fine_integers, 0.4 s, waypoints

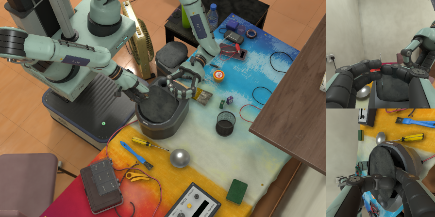R 535 -102 875, 69 16 -71, -69 -16 -71, 0, tips 0 16 142, 15 25 185, -15 25 182. L 625 -33 915, 3 -100 5, -100 -3 -1, 0, tips 0 11 158, 15 -7 160, -15 -7 160. Camera 1104 -688 2341, -30 35 -89, 82 58 -4
53466,-10177,87524,-19257,15262,-6353,0,0,1590,14155,1517,2463,18523,-1517,2463,18178,62534,-3332,91506,11898,-11604,12669,0,0,1088,15842,1517,-679,15978,-1517,-687,15989

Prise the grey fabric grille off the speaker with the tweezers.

53487,-10177,87918,-19141,15206,-6362,0,0,1910,14493,1517,1713,18390,-1517,1603,17981,62533,-3347,91477,11903,-11573,12657,0,0,-1211,13996,1517,1225,14676,-1517,1261,14645
